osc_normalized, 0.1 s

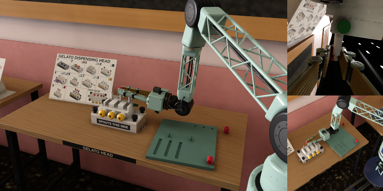R 801 -557 183, 100 -1 6, 1 100 -1, 24. Base. Camera 206 712 765, 32 -86 -40, -93 -36 2

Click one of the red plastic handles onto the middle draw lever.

[0.000, 0.000, 0.000, 0.000, 0.000, 0.000, 0.84, 0.000, 0.000, 0.000]
